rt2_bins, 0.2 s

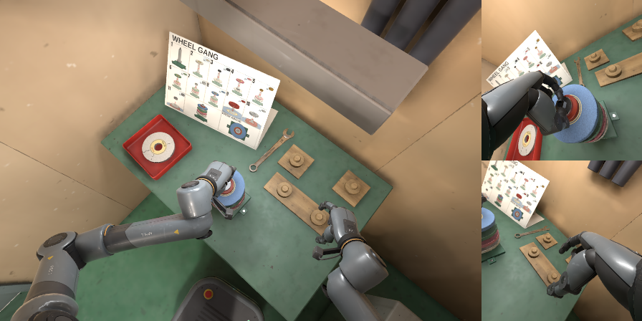R 564 -97 229, -7 23 -97, 96 28 -1, 48, tips 17 2 124, 27 90 125, 6 44 75, -13 40 67. L 522 209 185, -1 1 -100, -99 -15 1, 5, tips 17 -31 107, 25 -61 108, 6 -44 72, -13 -40 64. Base. Camera 351 18 1076, 28 20 -94, 53 -85 -2

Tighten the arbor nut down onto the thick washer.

0 128 128 128 128 128 128 126 128 128 128 128 128 128 128 128 128 128 128 128 129 127 128 128 129 45 255 128 126 127 128 129 127 128 128 126 128 128 126 128 128 128
